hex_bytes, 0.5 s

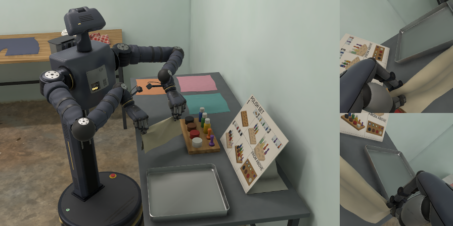R -135 903 1380, 11 99 -14, 72 -17 -67, 0, tips 11 40 123, 24 45 124, 5 53 123, -10 43 56, -22 42 51. L 22 904 1502, 10 99 -13, -47 17 86, 0, tips 17 -35 124, 24 -49 125, 7 -48 126, -10 -43 56, -22 -42 51. Base. Camera 1070, -1 50 86, 100 1 0

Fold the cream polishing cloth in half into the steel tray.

80B7FA7F5800800800FFF8008008008008008008008008008008008008008008007F8809801800800800FFF800800800800800800800800800800800800800800800800800674
